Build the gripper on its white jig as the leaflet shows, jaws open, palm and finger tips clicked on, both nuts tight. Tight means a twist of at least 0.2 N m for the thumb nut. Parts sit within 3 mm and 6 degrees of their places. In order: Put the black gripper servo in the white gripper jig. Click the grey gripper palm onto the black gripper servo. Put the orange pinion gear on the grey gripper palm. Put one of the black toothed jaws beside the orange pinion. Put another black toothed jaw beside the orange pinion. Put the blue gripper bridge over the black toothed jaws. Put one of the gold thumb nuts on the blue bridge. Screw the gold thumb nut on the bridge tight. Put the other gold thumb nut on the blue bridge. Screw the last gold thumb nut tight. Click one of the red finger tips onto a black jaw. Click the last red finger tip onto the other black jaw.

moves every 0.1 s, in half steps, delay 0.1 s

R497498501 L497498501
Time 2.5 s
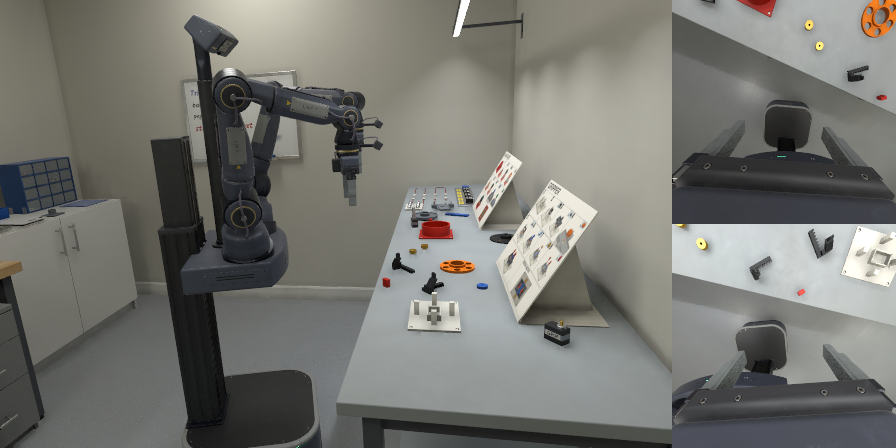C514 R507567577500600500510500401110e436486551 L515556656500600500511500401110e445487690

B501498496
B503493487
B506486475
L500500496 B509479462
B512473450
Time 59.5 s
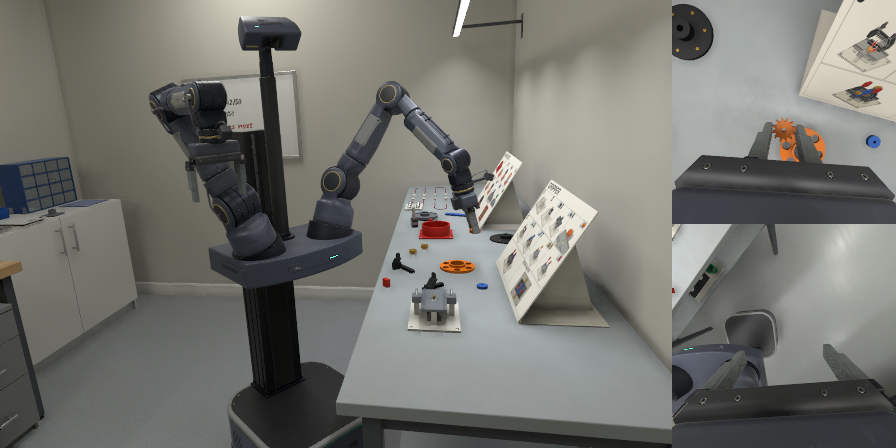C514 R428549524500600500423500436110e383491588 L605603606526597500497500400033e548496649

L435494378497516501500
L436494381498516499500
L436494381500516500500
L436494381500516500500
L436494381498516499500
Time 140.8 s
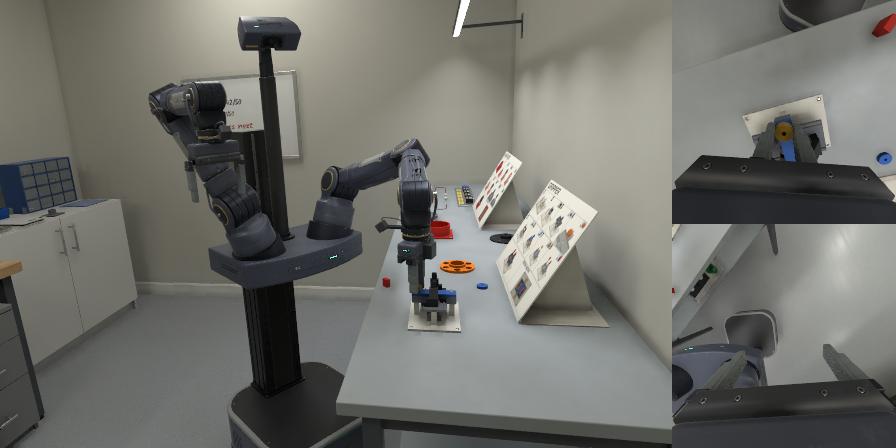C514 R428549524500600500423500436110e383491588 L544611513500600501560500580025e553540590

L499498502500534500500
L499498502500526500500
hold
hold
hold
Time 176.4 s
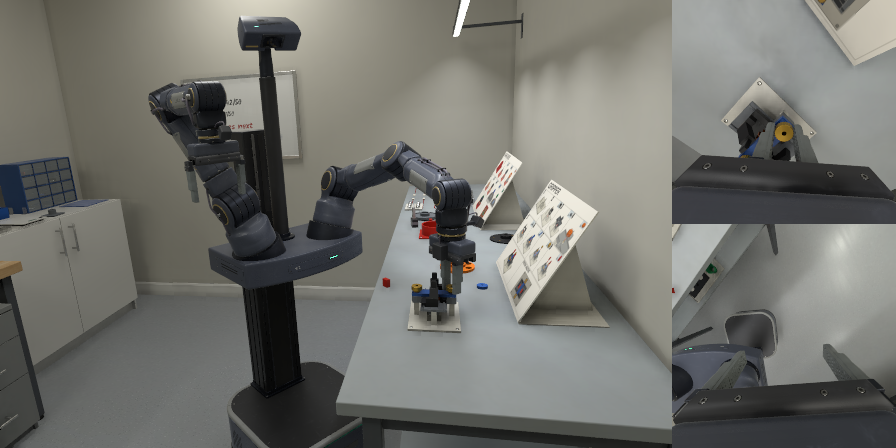C514 R428549524500600500423500436110e383491588 L563611509500600500547500412025e545541584

hold
L500498504500526500494
L500498504500572500500
L501498503500604500500e510512503
L501498503500614500500
L501498503500616500500
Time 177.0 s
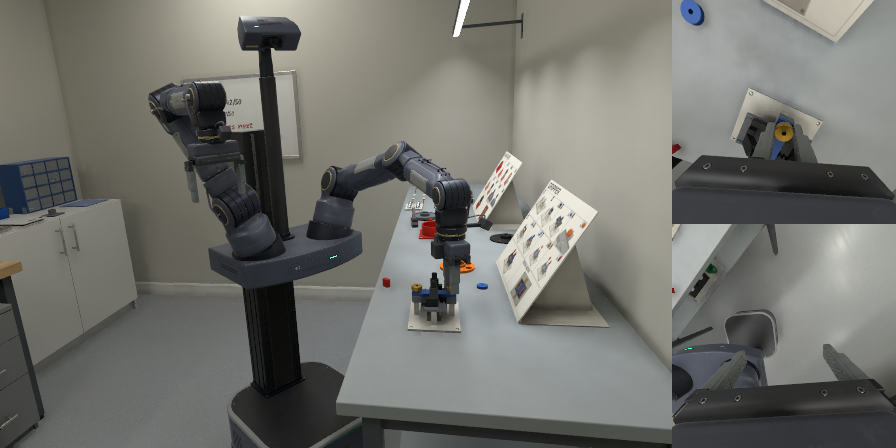C514 R428549524500600500423500436110e383491588 L563611509500600500504500400025e546541585

L499498502500620500500
L499498502500618500500
L499498502500618500500
L501500503500616500500
L499500502500618500500e508514502
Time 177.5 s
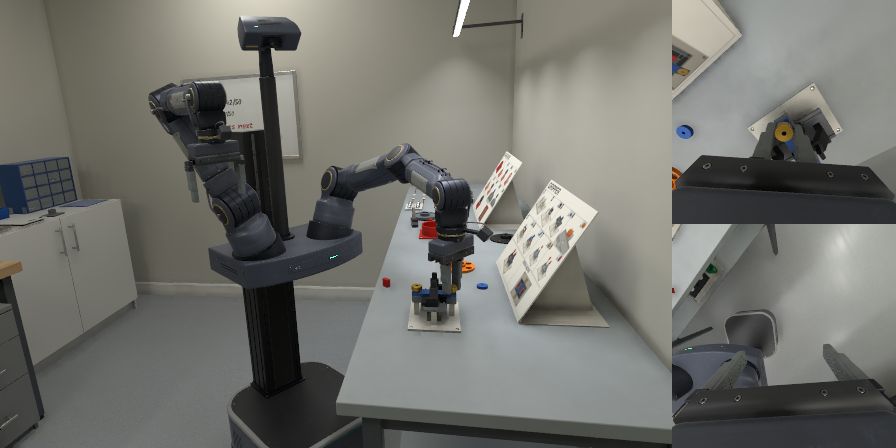C514 R428549524500600500423500436110e383491588 L564611509500600500415500447025e548543585

L499500502500618500500
L499500502500620500500
L499500502500620500500
L499500502500618500500
L499500502500618500500
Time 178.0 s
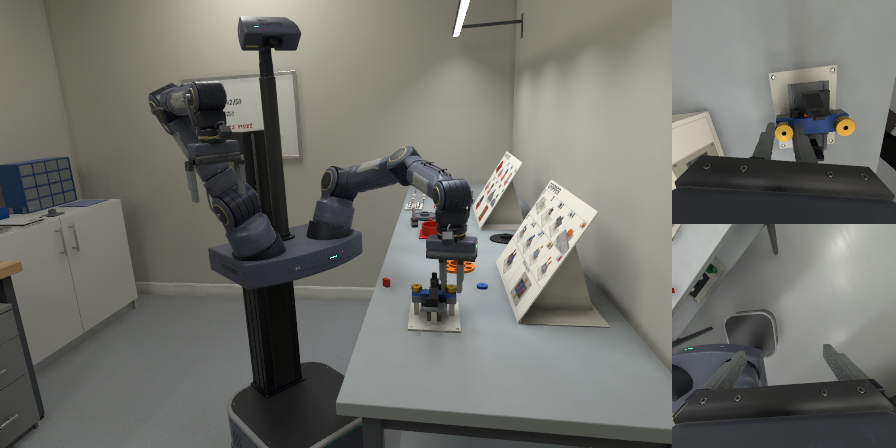C514 R428549524500600500423500436110e383491588 L564611509500600500413500550025e549545586

L499500502500616500500
L499500502500618500500
L498500504500618500500e506510501
L498500504500618500500
L498500504500616500500
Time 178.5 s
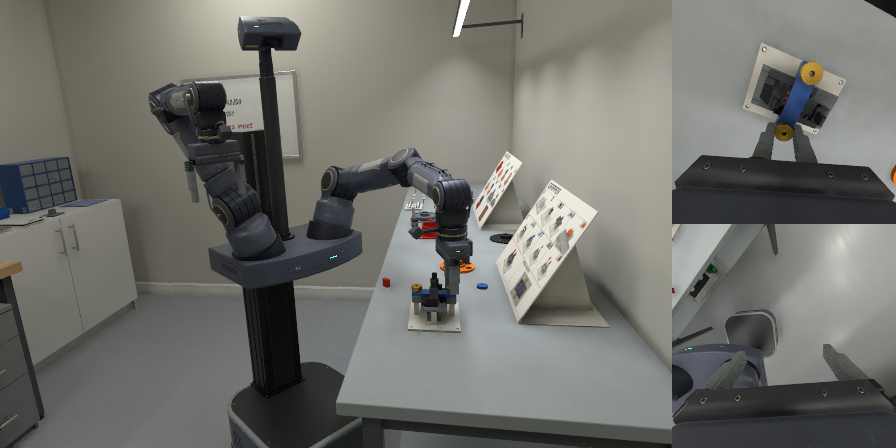C514 R428549524500600500423500436110e383491588 L564611509500600500503500600025e550546586

L499500502500618500500
L499500502500618500500
L499500502500592500500
L498500504500548500500
hold
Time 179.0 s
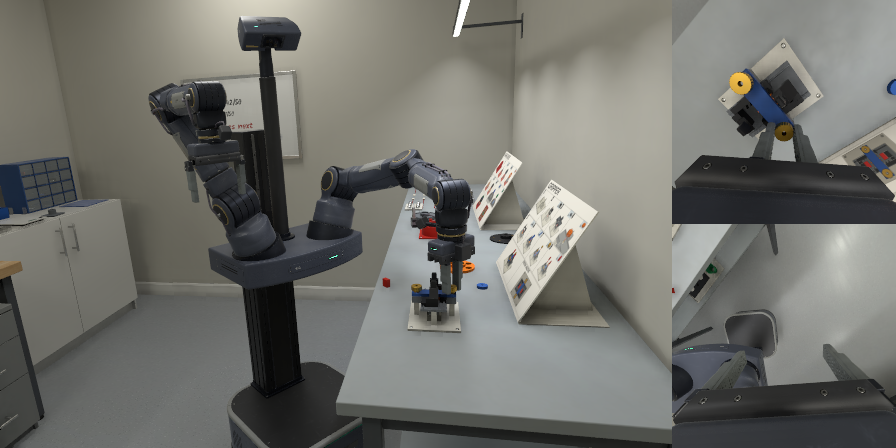C514 R428549524500600500423500436110e383491588 L564611509500600500585500552025e551547586

hold
hold
L499500502500500500510
L499500502500500500508
hold
hold
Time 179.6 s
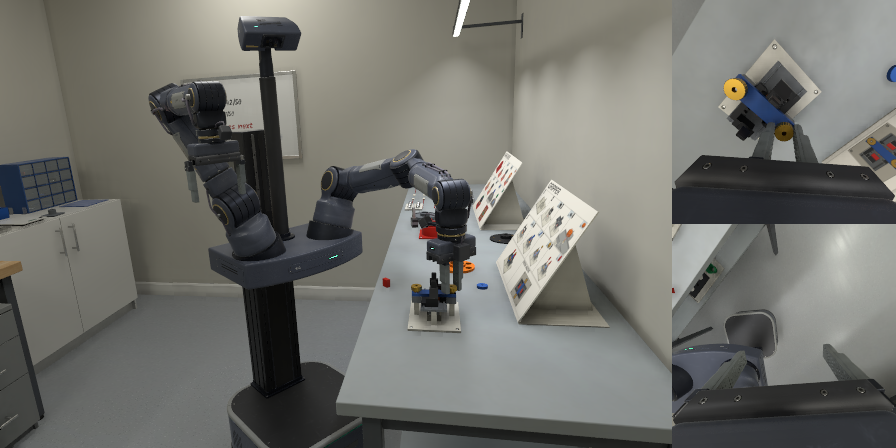C514 R428549524500600500423500436110e383491588 L563611509500600500588500547032e551547587

L501498503500474500500e501508498
L501498503500428500500
L501498503500394500500
L499496502500384500500
L499496502500382500500
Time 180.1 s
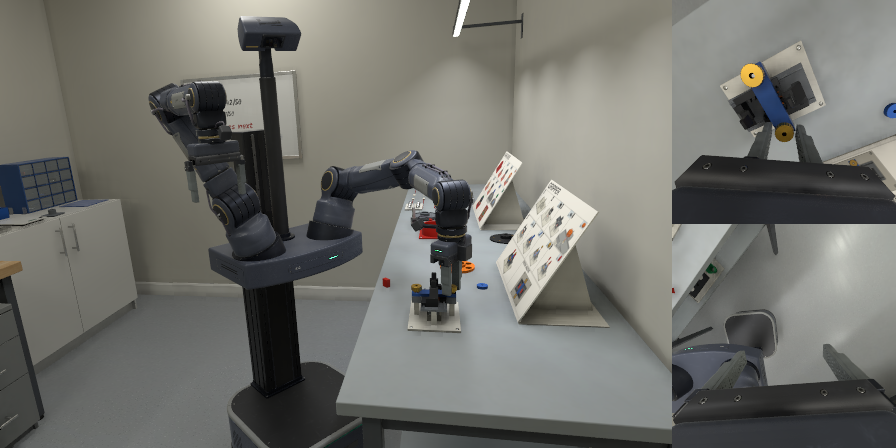C514 R428549524500600500423500436110e383491588 L564612509500600500560500580033e551547586

L501498503500384500500
L501498503500382500500e498500499
L499498502500382500500
L499500502500380500500
L499498502500382500500
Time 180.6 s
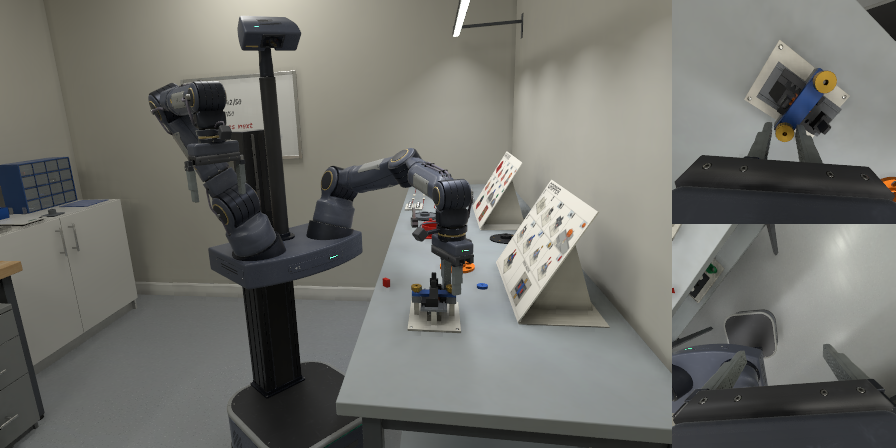C514 R428549524500600500423500436110e383491588 L564611509500600500459500591033e550546586

L501496503498384499500
L500498504500382500500
L500500504500384500500e499502497
L499500502500382500500
L499498502500380500500
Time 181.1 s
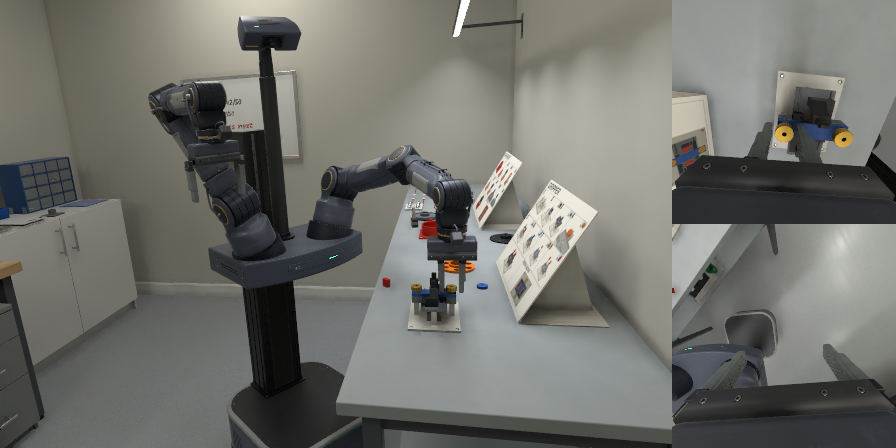C514 R428549524500600500423500437110e383491588 L564611509500600500400500508033e549544586

L501496503500382500500
L501498503500380500500
L499498502500382500500
L498498504500384500500
L498498504498382499500e500496500
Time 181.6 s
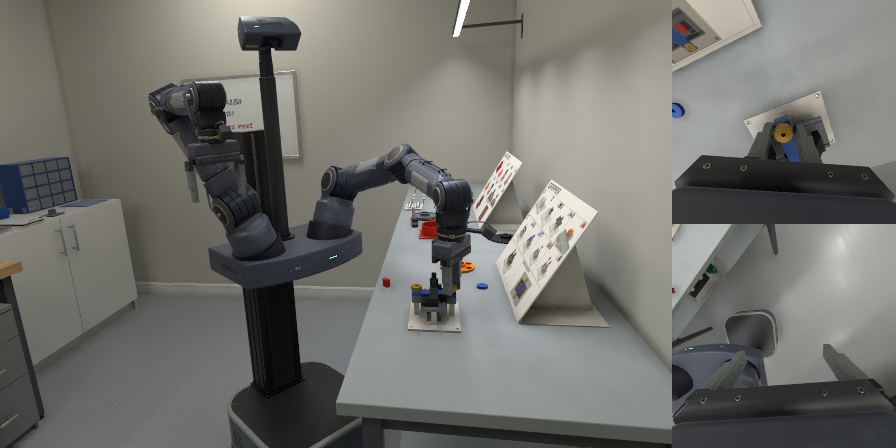C514 R428549524500600500423500436110e383491588 L564611509500600500445500416033e547543585

L501498503498384499500
L501498503500382500500
L499498502500410500467
L499500502500454500500
L501498503
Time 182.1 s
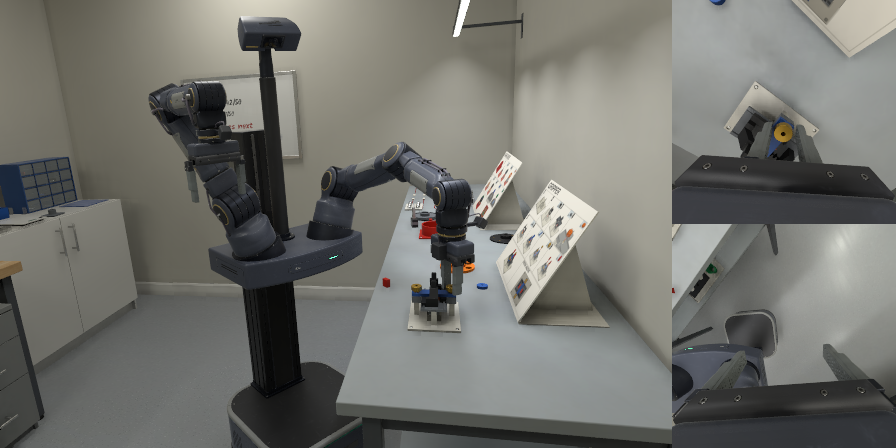C514 R428549524500600500423500436110e383491588 L564611509500600501541500409033e546541584

hold
hold
hold
L499498502499524502500
L499498502499568502500
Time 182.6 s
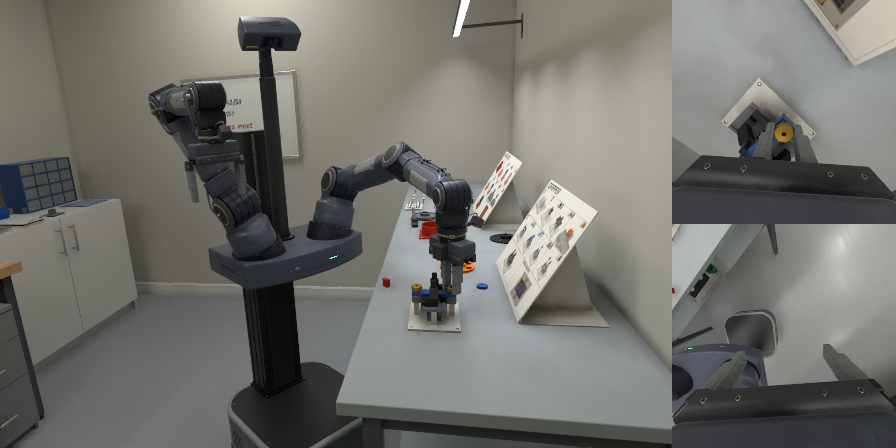C514 R428549524500600500423500436110e383491588 L564611509500600501547500411025e545541584

L499498502500602500500
L498498504498616499500
L498498504500614500500
L499498502500614500500e512514504
L499500502500616500500
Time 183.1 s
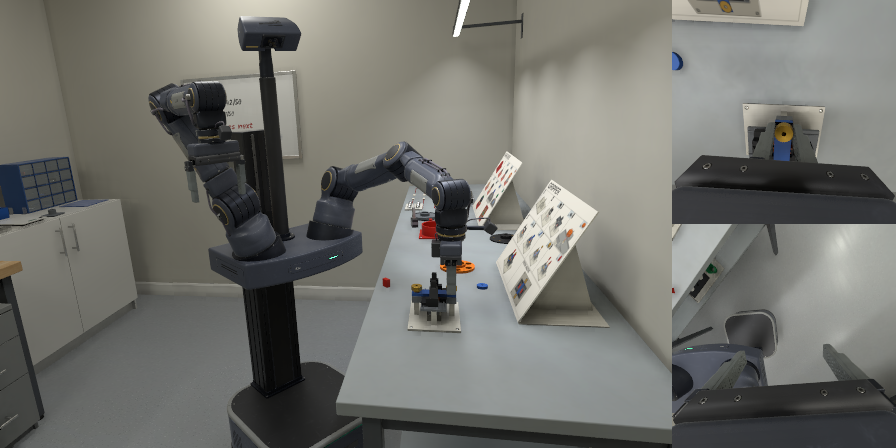C514 R428549524500600500423500436110e383491588 L564611509501600500466500406025e547542585

L501500503499614502500
L499500502501614503500
L499498502500614500500
L498498504500616500500
L498498504500618500500
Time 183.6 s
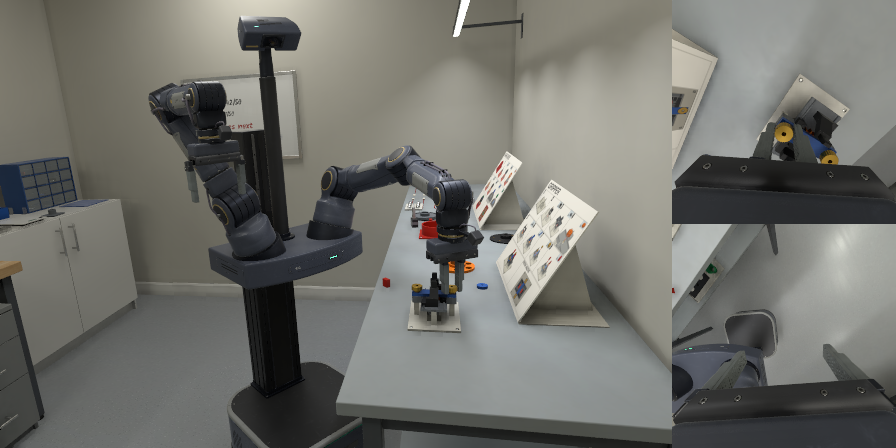C514 R428549524500600500423500436110e383491588 L564611509500600500402500482025e548544585

L499498502500616500500
L499498502500616500500
L500500504500616500500e509514500
L500500504500614500500
L500500504502616501500
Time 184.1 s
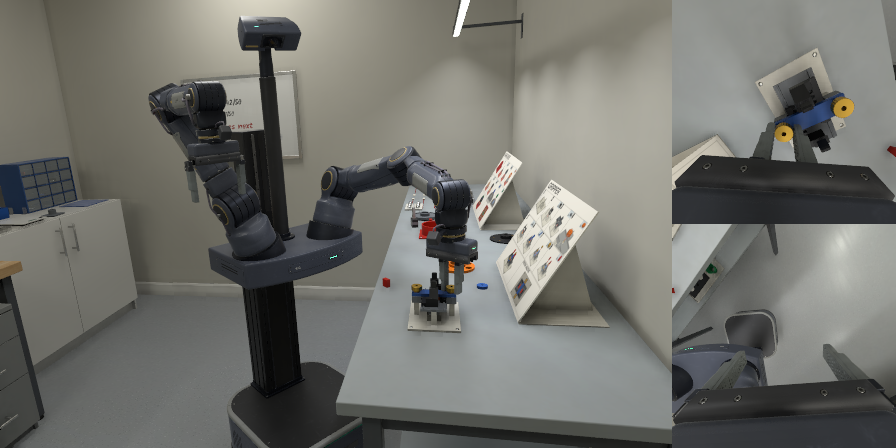C514 R428549524500600500423500437110e383491588 L564611509500600500436500576025e550545586

L499498502500616500500
L499498502500604500500
L499498502500590500500
L499500502500576500500
L501500503500556500500
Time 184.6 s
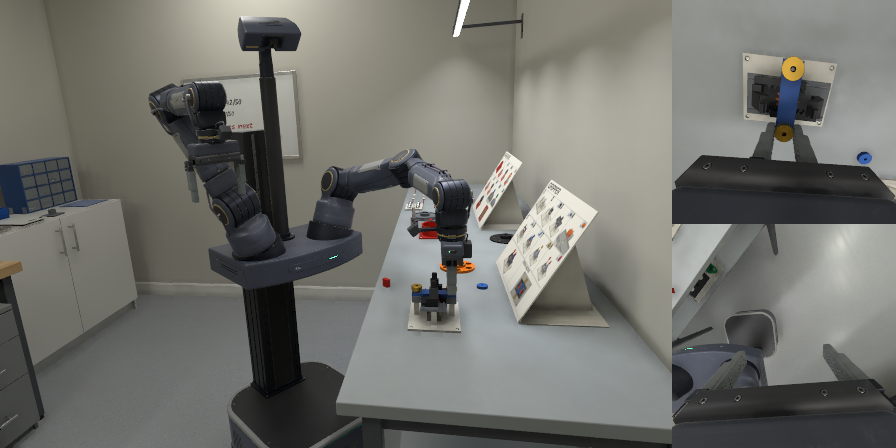C514 R428549524500600500423500436110e383491588 L564611509500600500526500597025e550547586

L501500503500540500500
L499498502500530500500
L499498502500520500500
L498500504500512500500
hold
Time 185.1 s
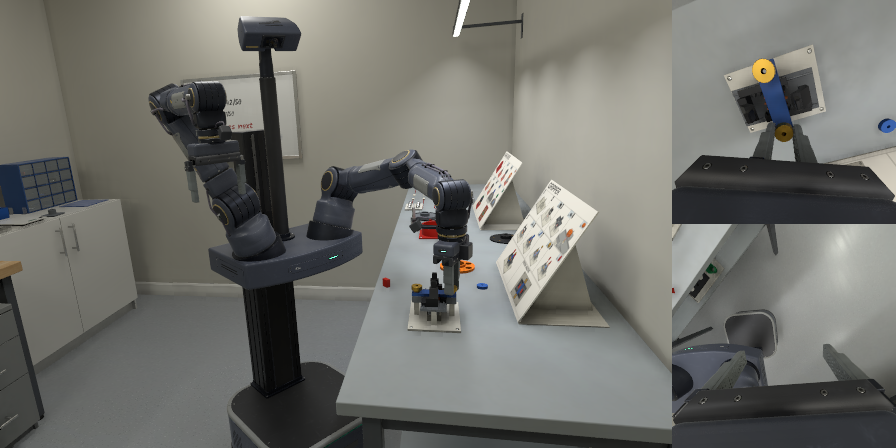C514 R428549524500600500423500436110e383491588 L564611509500600500557500582025e550547586

hold
L499500502500502500512
hold
hold
hold
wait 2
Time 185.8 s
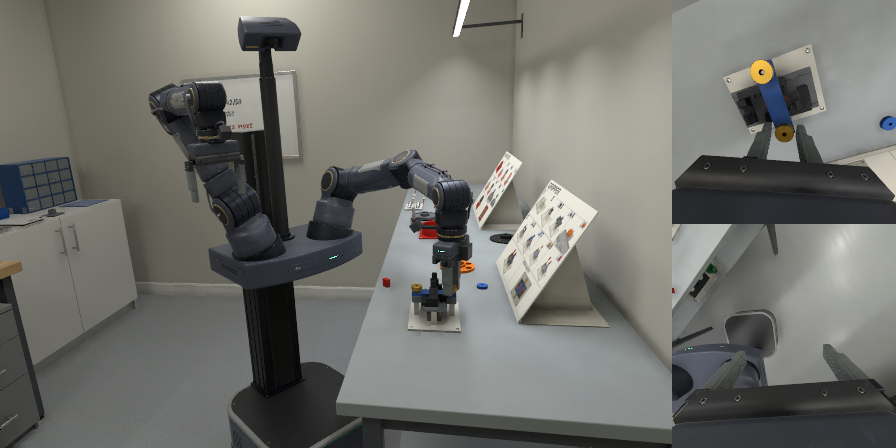C514 R428549524500600500423500436110e383491588 L563612509500600500559500581034e550547586

hold
hold
L500470504
L498442508500498500500
L484430526500482500500e516458531
L470438550500466500500
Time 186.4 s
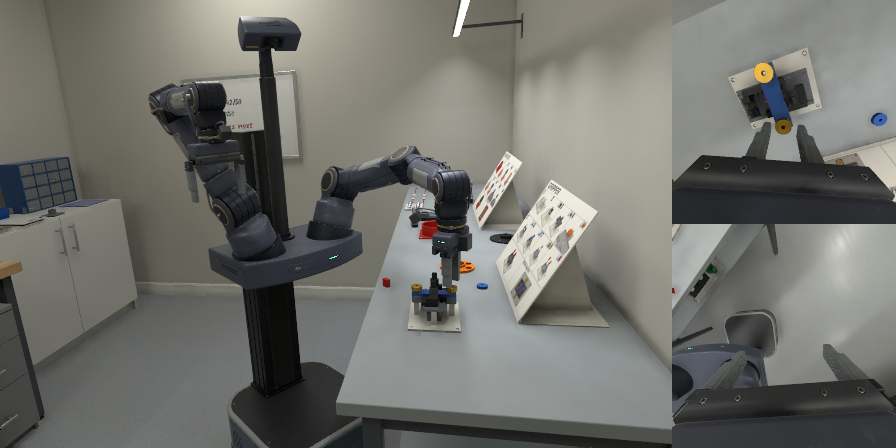C514 R428549524500600500423500436110e383491588 L563604510500600500557500582037e550544587

L459460574500456500500
L446484591499452502504
L440498602499450502500
L437500607500448500500
L435500608502448501500
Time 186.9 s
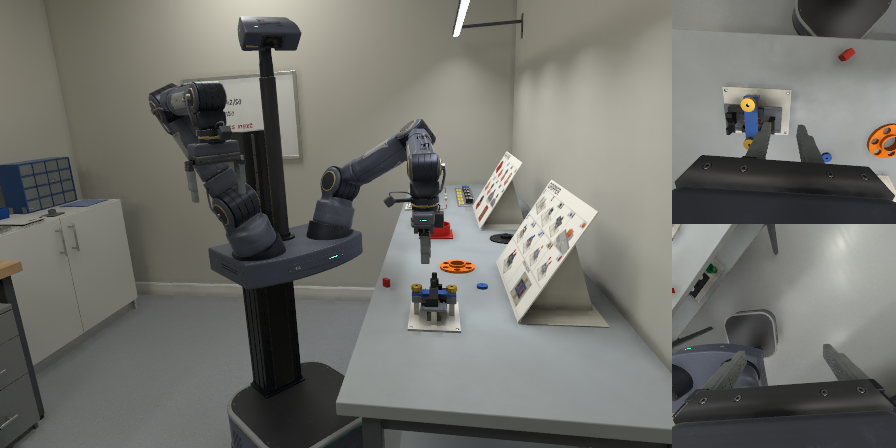C514 R428549524500600500423500436110e383491588 L550598531501600499520501598037e560527606

L435502608501446503500e498442573
L435508608501446503500e493446569
L436516606502446501500e485450560
L447538589502448501500
L462560564501454503500
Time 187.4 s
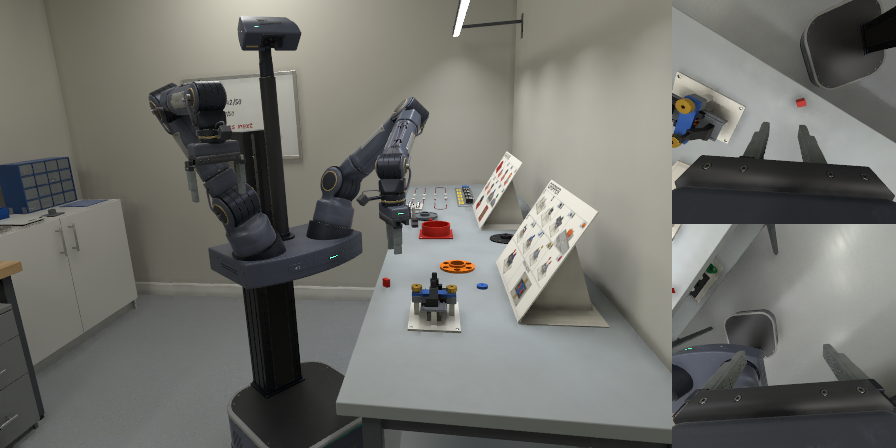C514 R428549524500600500423500436110e383491588 L534600558501600500472501596041e558511625

L478566534501464503500
L490560515500472500500
L497538505500482500500
hold
hold
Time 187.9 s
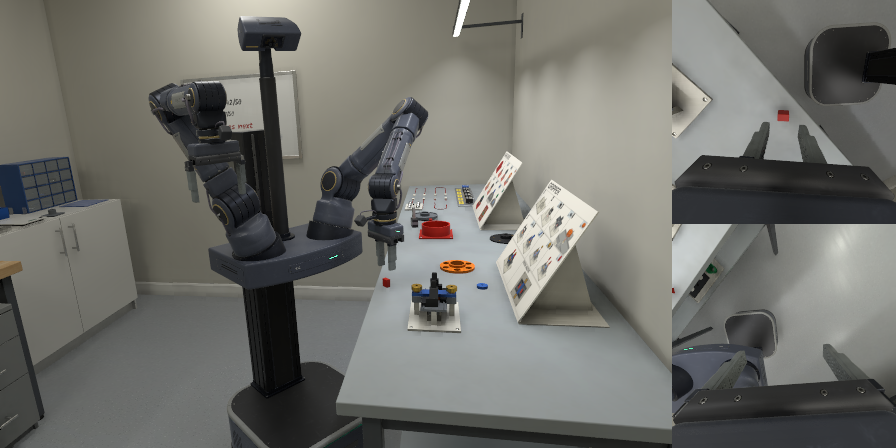C514 R428549524500600500423500436110e383491588 L530614565500600500448500585041e557511623

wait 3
L500500500
hold
L500500500
hold
hold
L496518500500496500500
L492538498500492500500
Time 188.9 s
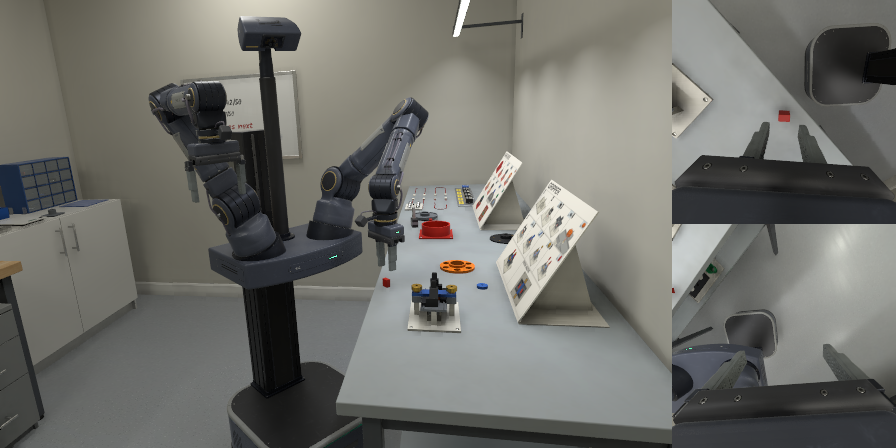C514 R428549524500600500423500436110e383491588 L530614564500600500448500585041e558511623

L495546497
L497542501
L499534502
L499526502
L499514502
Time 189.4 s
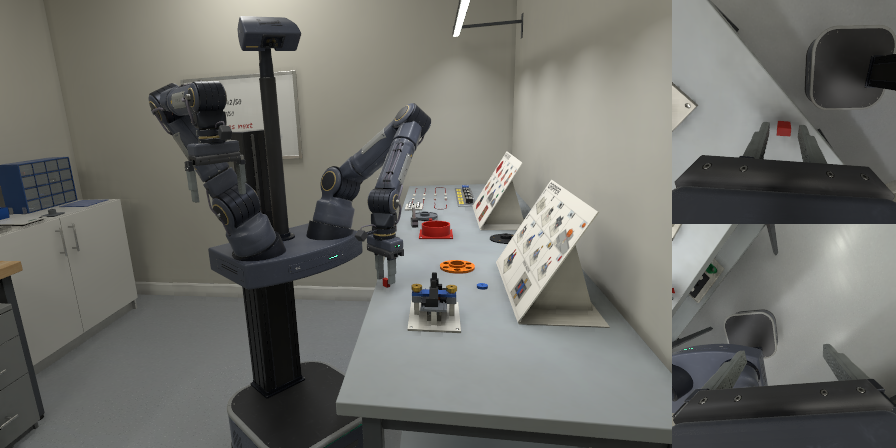C514 R428549524500600500423500436110e383491588 L529624564500600500445500583041e558516616

hold
hold
hold
L499498502500500500460
hold
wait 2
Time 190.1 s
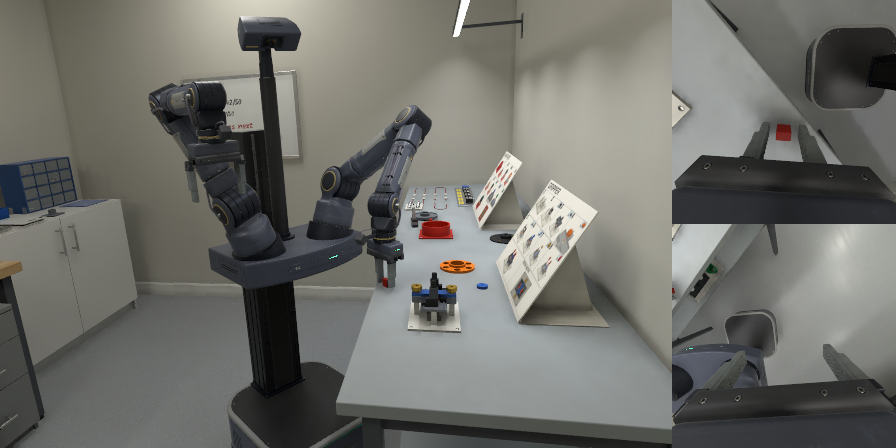C514 R428549524500600500423500436110e383491588 L529627564500600500445500583041e558517615

hold
hold
hold
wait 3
L502468501
L502432501500496500500e495470536
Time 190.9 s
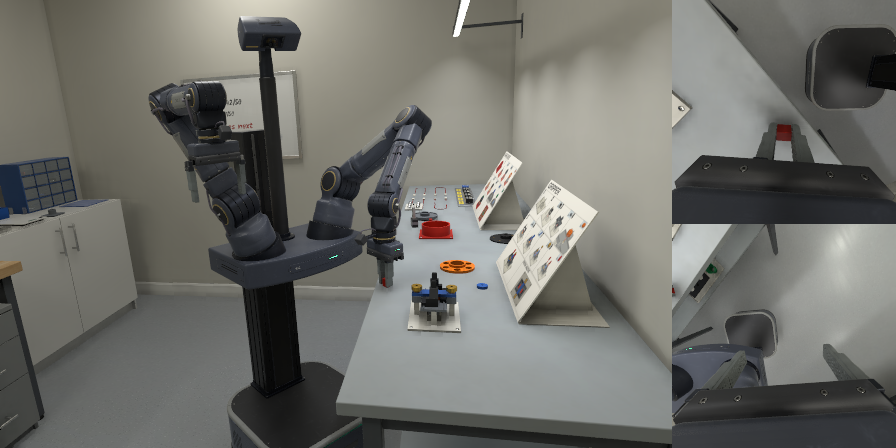C514 R428549524500600500423500436110e383491588 L529626564500600501445500583020e558517615

L499398502500484500500e485452551
L502384496500472500500e475448552
L519388467500464500500e478464529
L537404434500460500500
L554438404500458500500
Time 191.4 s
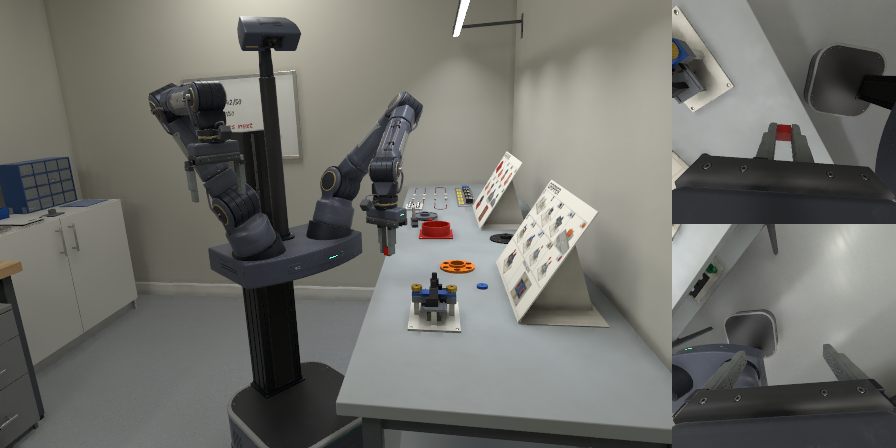C514 R428549524500600500423500437110e383491588 L532600559500600500429500570020e554506626

L564466389500456500500
L567482384500458500500
L566488386498460499500
L564492391499460497500
L555500403499464497500
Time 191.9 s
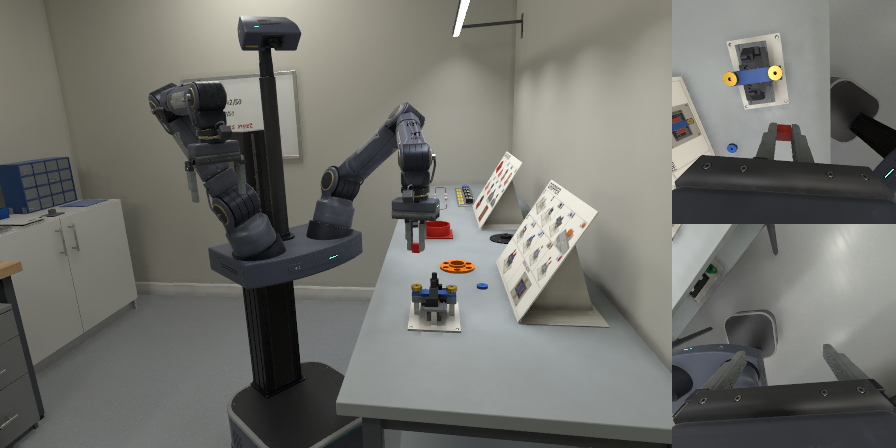C514 R428549524500600500423500436110e383491588 L548592530499600500408499539020e552515609

L535520437499474497500
L521538468498482499500e500544466
L509534491498490499500
L503520499
L500508500
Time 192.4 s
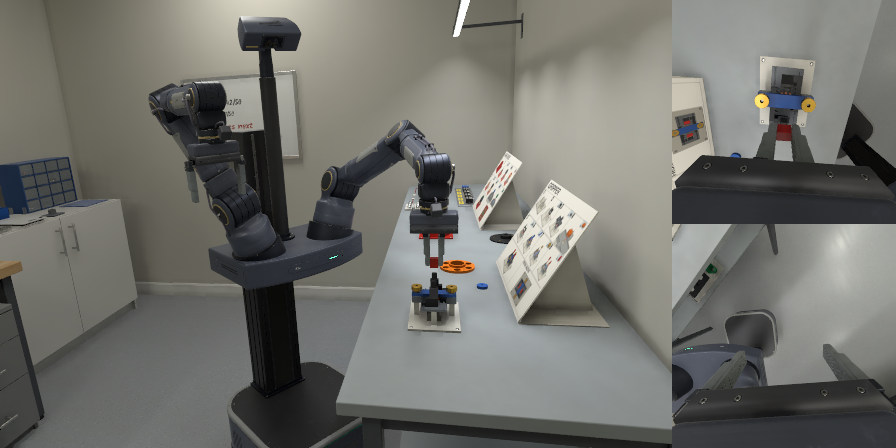C514 R428549524500600500423500436110e383491588 L555597518500600500402500521020e550527595

L499506502
L501506503
hold
hold
hold
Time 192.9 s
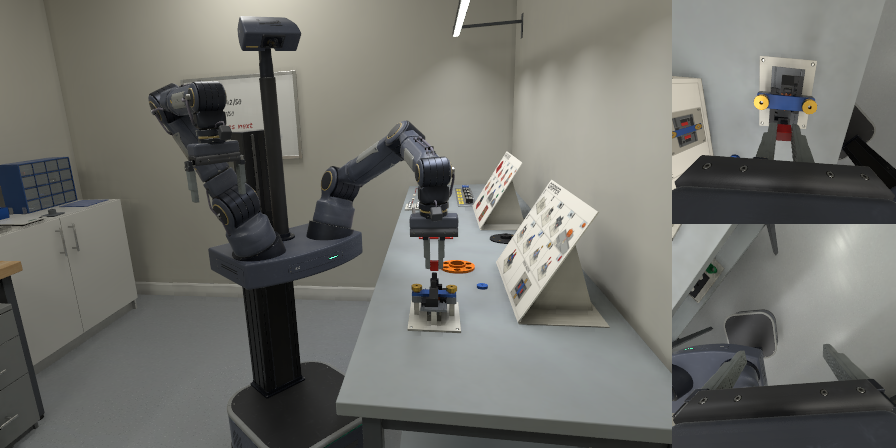C514 R428549524500600500423500436110e383491588 L555599518500600500402500521020e550527595

L499500502
L500504500500502500500
L500506500500504500500
L501506503
L501508503
L501508503
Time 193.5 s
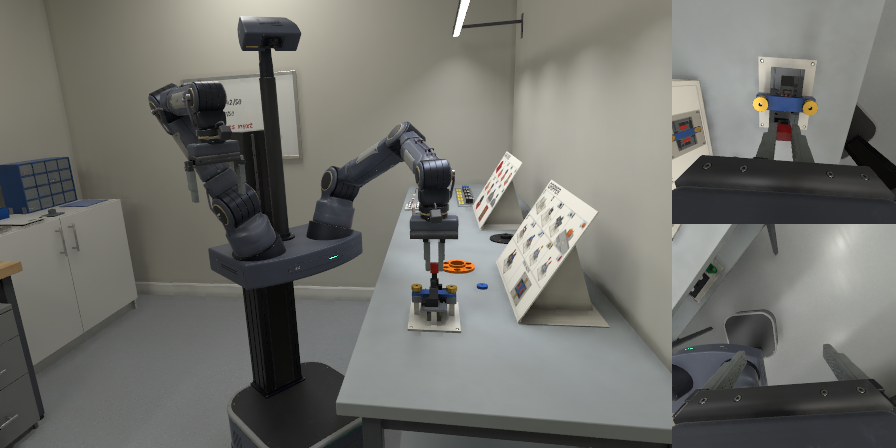C514 R428549524500600500423500436110e383491588 L555601517500600500403500523020e550528595

L499508502
L499506502
L501508503
L501510503
L501512503
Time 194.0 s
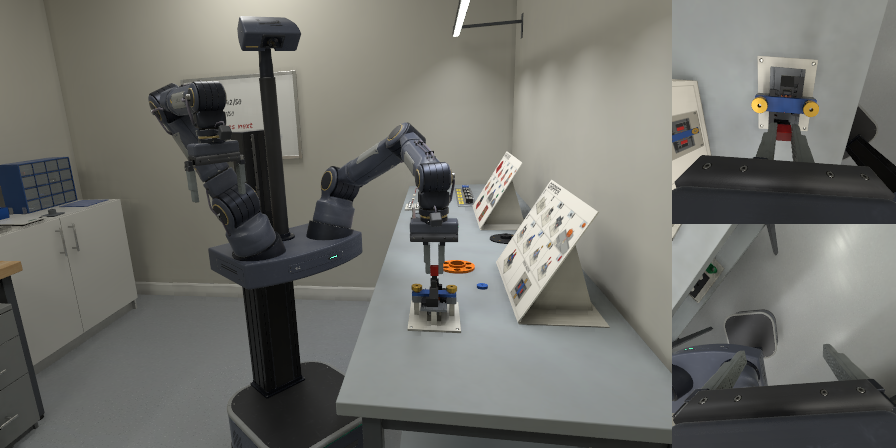C514 R428549524500600500423500436110e383491588 L555602517500600500403500523020e550529594

hold
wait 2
L499506502
L499510502
L501514503
L501516503
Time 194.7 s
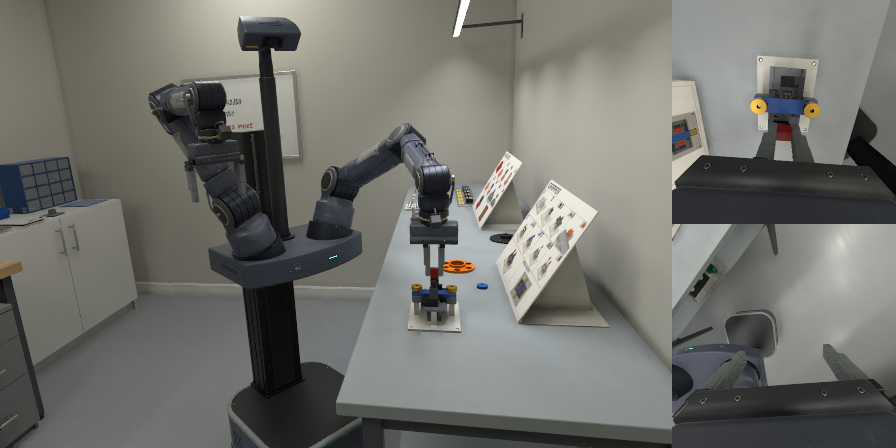C514 R428549524500600500423500436110e383491588 L555604517500600500403500523020e550529594

L501516503
hold
hold
L499504502
L499500502500500500512
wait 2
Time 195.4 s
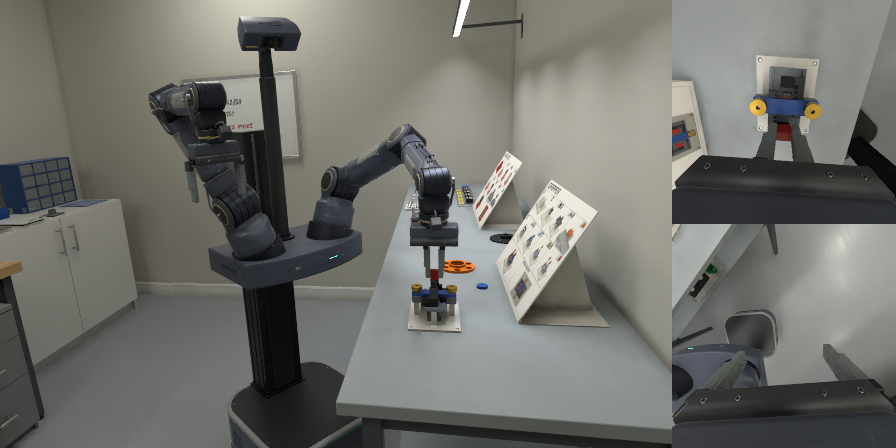C514 R428549524500600500423500436110e383491588 L555605517500600500403500523020e550530594

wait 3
L501498503
hold
L500498504
L500498504
hold
hold
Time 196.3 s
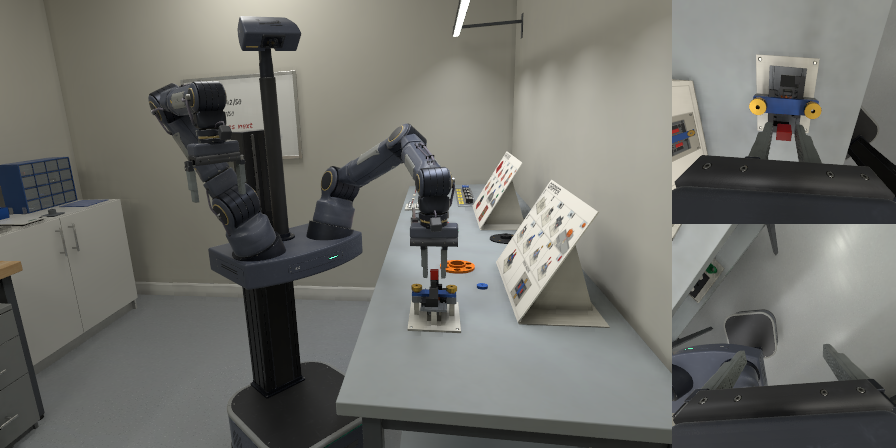C514 R428549524500600500423500436110e383491588 L555605518500600500403500523032e551529594

L501464503500498500500
L502436510500494500500
L509438552503486499500
L517466601507480499500
L525484630509476500500e531440595
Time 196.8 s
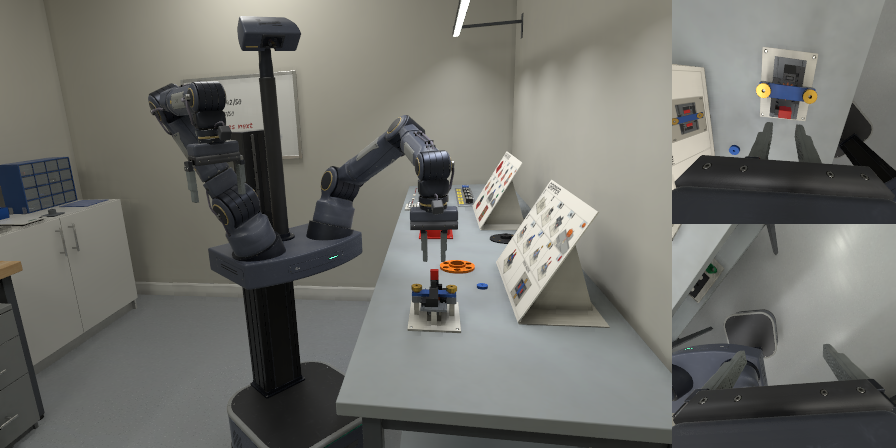C514 R428549524500600500423500436110e383491588 L557595524500600502401500516032e551523599

L525494639509474500509e526444602
L525500639509474500500e518450600
L525500639511474501500
L524500636511474501500
L522500635511474501500
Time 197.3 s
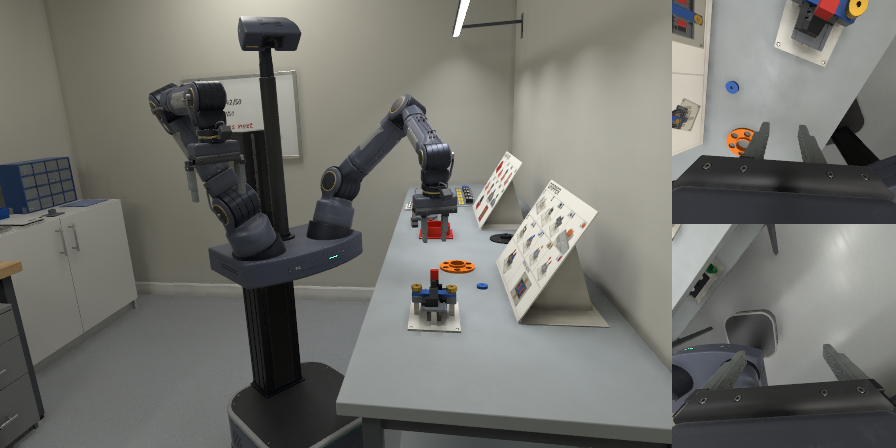C514 R428549524500600500423500437110e383491588 L563594559499600509400500493041e556508625

L523500638510474503500
L524500636510474503500
L522500635510474503500
L520500635510474503500
L521500637510474503500
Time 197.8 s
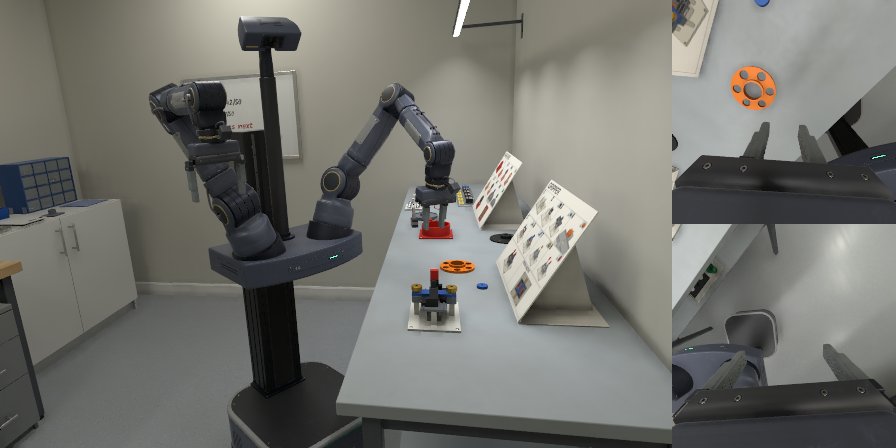C514 R428549524500600500423500436110e383491588 L569594591495599516404500472041e551498647

L522498635510476503500
L522498635509474505500
L521500633507474504500
L522500635507474504500
L521498633509476505500
